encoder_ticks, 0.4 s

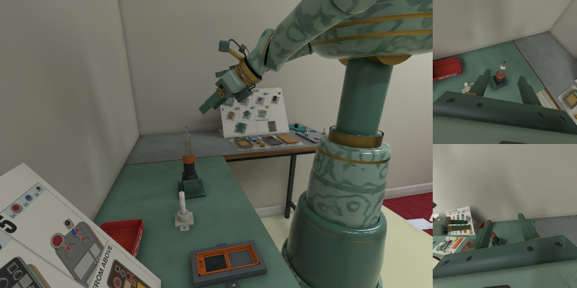R joints -28 23 11 92 -62 46 -118, 347 -327 365, 86 48 -15, 47 -88 -12, 55. L joints 32 16 -89 84 -4 -56 -87, 400 -30 283, 69 -36 -63, -46 -89 0, 59. Torso joints 707. Base. Camera 400 539 374, -2 -94 -33, -100 3 -2
1733,2313,2172,3099,1342,2566,709,55,2410,2232,1034,3007,1998,1415,1063,59,707,0,0,2048

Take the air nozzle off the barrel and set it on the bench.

1871,2523,1850,3117,1372,2163,1323,55,2406,2191,1025,2868,1918,1520,1100,59,706,0,0,2048
